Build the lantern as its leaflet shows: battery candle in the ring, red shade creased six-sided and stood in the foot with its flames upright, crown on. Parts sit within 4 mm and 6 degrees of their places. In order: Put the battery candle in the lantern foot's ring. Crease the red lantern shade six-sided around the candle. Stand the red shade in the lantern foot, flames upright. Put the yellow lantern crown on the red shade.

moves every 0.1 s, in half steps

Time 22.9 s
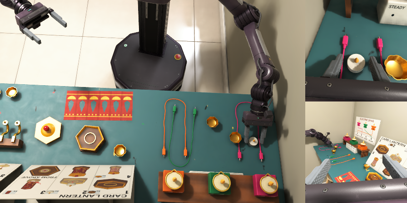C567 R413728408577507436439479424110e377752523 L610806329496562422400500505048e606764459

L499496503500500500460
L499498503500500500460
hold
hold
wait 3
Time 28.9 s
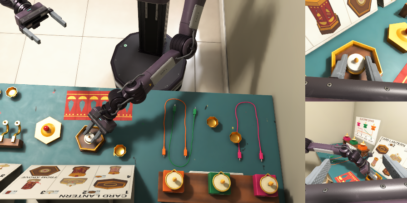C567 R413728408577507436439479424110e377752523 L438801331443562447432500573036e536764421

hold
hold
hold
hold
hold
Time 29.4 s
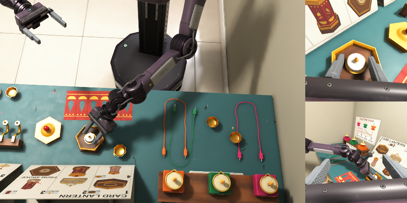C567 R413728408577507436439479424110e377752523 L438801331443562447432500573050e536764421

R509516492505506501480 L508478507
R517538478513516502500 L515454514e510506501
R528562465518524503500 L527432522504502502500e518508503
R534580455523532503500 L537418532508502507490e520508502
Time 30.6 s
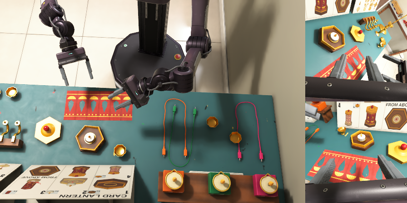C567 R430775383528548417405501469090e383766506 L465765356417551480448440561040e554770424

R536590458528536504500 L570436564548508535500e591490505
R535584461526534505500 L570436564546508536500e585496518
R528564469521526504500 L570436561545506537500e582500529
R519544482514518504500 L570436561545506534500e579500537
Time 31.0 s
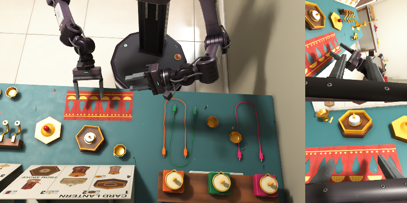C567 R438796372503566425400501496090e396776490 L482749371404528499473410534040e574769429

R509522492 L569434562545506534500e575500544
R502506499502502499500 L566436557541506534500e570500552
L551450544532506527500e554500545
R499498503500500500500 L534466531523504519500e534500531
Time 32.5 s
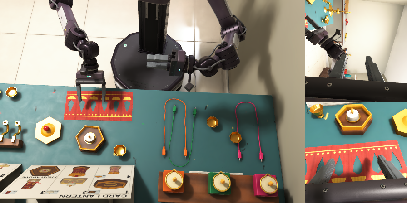C567 R439799372500568427400500500090e398777488 L498735385400499508501400501040e591770442

R499516503
R499532503
R499538503
R499534503
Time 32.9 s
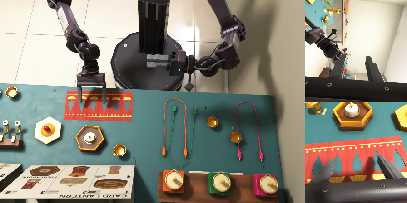C567 R439805372500568427400500500090e396775489 L498735385400499508501400501040e591770442

R499526503
R498516504
R500508512
R501502522
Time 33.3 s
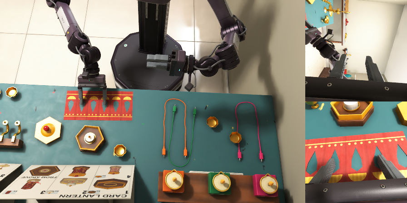C567 R439808372500568427400500500090e394775491 L498735385400499508501400501040e591770442

R501502534
R502502543
R503502549
R504502551
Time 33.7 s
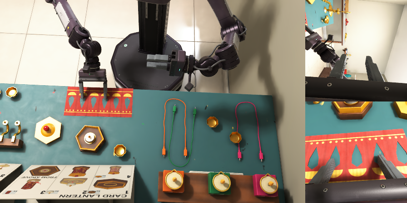C567 R439808379500568426400500500090e391773497 L498735385400499508501400501040e591770442

R502502547e489492532
R503500540
R502494524
R501484509
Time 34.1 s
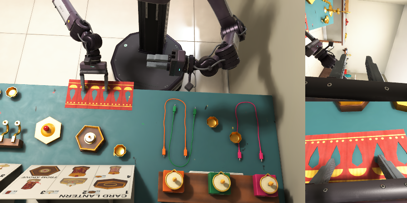C567 R439808388500568426400500500090e388771503 L498735385400499508501400501040e591770442

R500468500
R498456504498502497460
R490456518491508480460
R479464531485514462460e486480566
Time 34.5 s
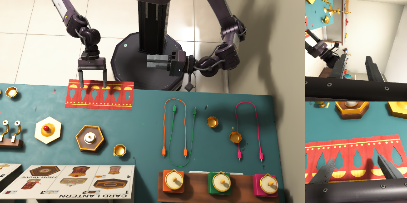C567 R438800389502566425400507503090e388770505 L498735385400499508501400501040e591770442

R471478542481520451500e481466590
R469490546477522444460e480452600
R466494545474524443460e489448597
R464494546474524443467e500454588
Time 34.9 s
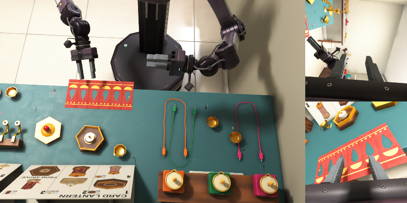C567 R431797399513550414413547514046e383760526 L497734385400499508501400501040e591770442

R463494547473524442500e512464581
R463494547473524442500e526476573
R461494548475524441500e539488567
R458498548476524442500e548502562
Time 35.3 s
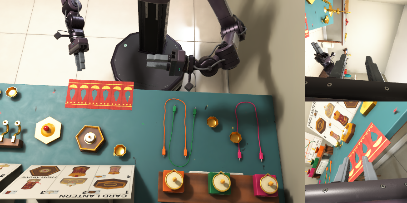C567 R423795409515526405447583515026e388754543 L497735385400499508501400501040e591769442

R460508539476526442500e559522549
R463520524474524443500
R472542496479520452500
R483560471485516462500
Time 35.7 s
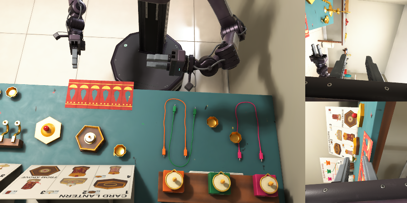C567 R415801413505506400487599505026e401762550 L498735385400499508501400501040e591770442

R493554465489510477500
R498538473495506487500
R500518488
R502504499500500500500
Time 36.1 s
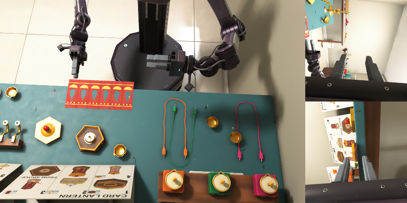C567 R414809407499500400500600500026e409773544 L497735385400499508501400501040e591770442

hold
hold
R498498489500504500500
R499500478500506500500
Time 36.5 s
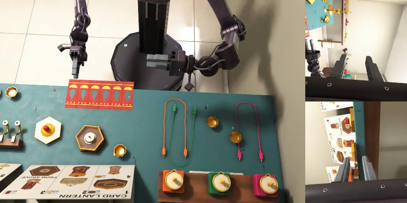C567 R414810407499500400500600500026e409773543 L498735385400499508501400501040e591770442

R501500469500504500500
R500498468500502500500
R498498473
R500498479
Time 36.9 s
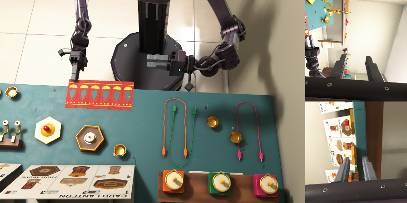C567 R414810399496500400500600500026e411777538 L498735385400499508501400501040e591770442

R500498488
hold
hold
R499498503500500500474
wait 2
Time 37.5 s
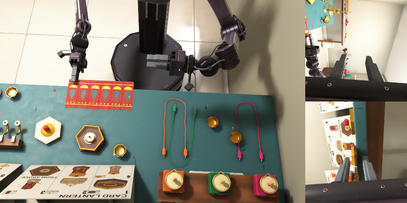C567 R414809397497500400500600500026e411778537 L498735385400499508501400501040e591770442

hold
hold
hold
hold
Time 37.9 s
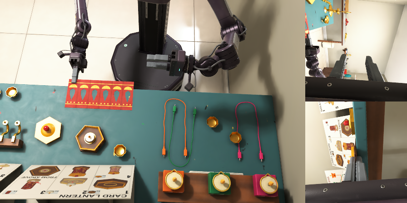C567 R414810397497500400500600500001e411778537 L498735385400499508501400501040e591770442

hold
R499478503 L484502505500500500496
R501452502 L465508507
R499426498500498500500 L443512510
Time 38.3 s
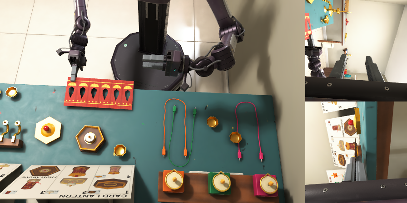C567 R414803397497500400500600500001e409777538 L492736385400499508501400501040e589771442

R495406491500494500500 L433516512
R491398477499484498500 L441514509
R490402464501472497500 L460510507
R485408451501464497500 L481504504
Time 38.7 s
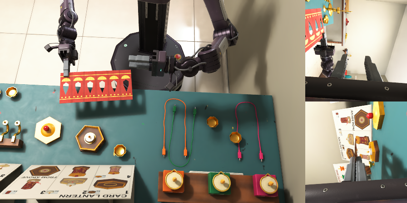C567 R412781391512501401501600501001e397770536 L481739387400499508501400501036e583773440

R482414441500458496500
R481418439500454496500
R479422440501454497500
R479428445501458497500e457474402
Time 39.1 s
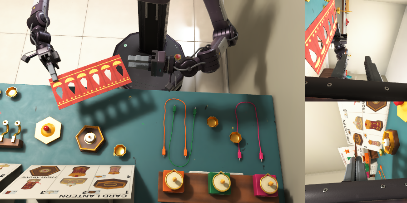C567 R408764377545500410503600502001e382761519 L481739387400499508501400501036e583773440

R480432449501460497500e471480399
R486444460501466497500
R489454469502474499500
R494472482502484499500 L502498503
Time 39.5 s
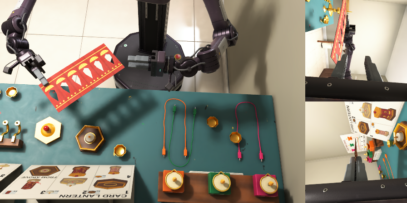C567 R405754369563500422505600504001e377756500 L481739386400499508501400500036e583773440

R500486496
hold
hold
hold
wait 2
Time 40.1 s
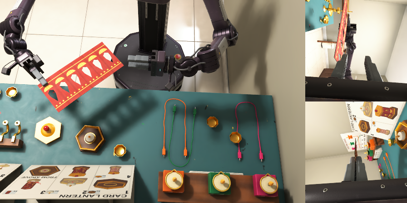C567 R405752368565500424505600504001e376755498 L481739387400499508501400501036e583773440

R504500502 L504498500
hold
R503498501
hold
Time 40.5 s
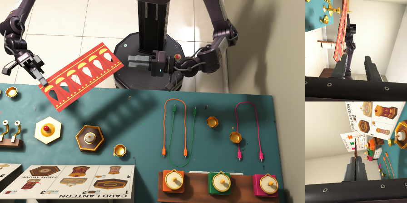C567 R405752368565500424505600504001e376755497 L481739386400499508501400501036e583773440

hold
L497514502
L490532503
L481552504
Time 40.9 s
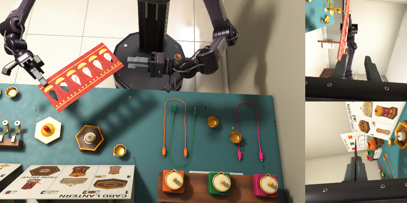C567 R405752367565500424505600504001e376755497 L480742387400499508501400501036e583774441

L474562503
L465546507
L457522506e468512493
L460506507
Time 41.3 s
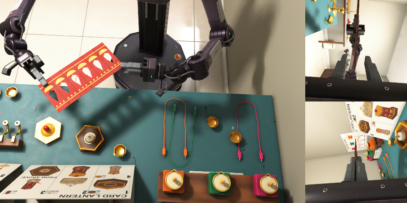C567 R405752367565500424505600504001e376755497 L473752387400499508501400501036e579777442

L469500507500500500464
L484498505
hold
hold
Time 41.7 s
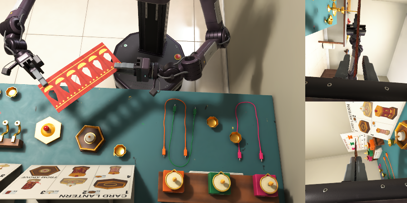C567 R405752367565500424505600504001e376755497 L467753388400499508501400501026e576778441

hold
hold
R502498503499500503500
R504500502491500512500 L503498501501500497500
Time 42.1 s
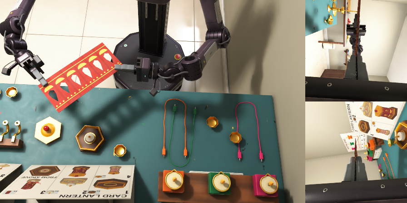C567 R405752368565500424504600504001e376755497 L467753388400499508501400500001e576778441

R504504502481500523500 L503500501504500495500
R505508504473500532500 L501502502507500492500
R506508506466500541500 L500502500507500489500
R510502508462500546500 L499502498509500488500
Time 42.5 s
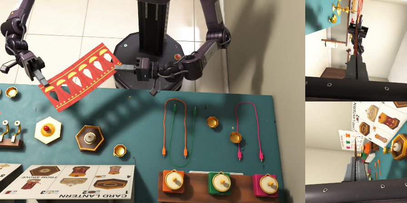C567 R405754368565500424481597484001e375753499 L467753387400505508495400496001e576776439

R512496509463500547500 L496504498510500489500
R515492510463500547500 L495502496510500489500
R516492512463498547500 L494502497509498488500
R518492515463498545500 L493502495507500489500
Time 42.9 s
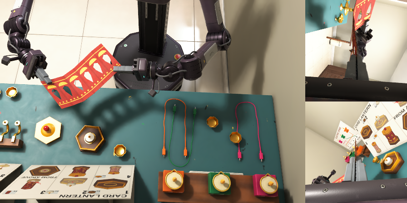C567 R408753370565500424449575457001e373749501 L466754386401513509486402488001e575774435

R519494517463500545500 L492504493508500490500
R522498517463500547500 L492502493509500488500
R522500517463500547500 L492502493509500488500
R524504521462498546500 L492502493509500488500
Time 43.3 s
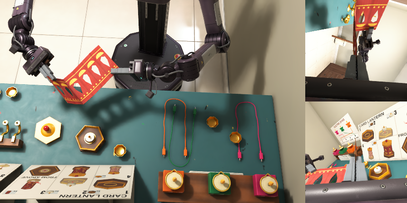C567 R411753373564500423429538440001e371745505 L463755384403521510478404481001e573771430

R527508522463498545500 L490502492507500489500e491478473
R527512522464500546500 L490502492508500490500e496474473
R530518524463500547500 L492502493510500489500e497474474
R530520524463498547500 L493502495509500488500e494474474
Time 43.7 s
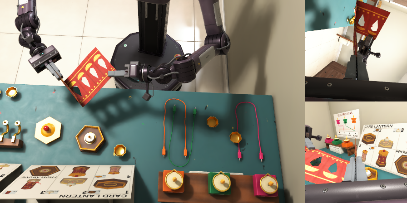C567 R417756378565500424424493436001e370741509 L461756382405528512470408474001e572766425

R530524524463498545500 L494502497507500489500e495474475
R525522520470500536500 L496502498507500492500
R519516517478500527500 L499500498505500493500e498480485
R511508510489500513500 L500500500
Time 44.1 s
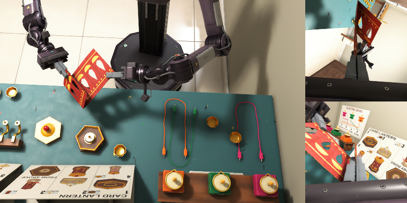C567 R421761382565500424430461440001e369740511 L460757381407534513464412469001e571762421

R504500502499500503500 L501500502500500500500
R493490492508500493500 L505498504498500504500
R482480485515500482500 L508496507496500505500
R471478475523500472500 L513496511494500506500
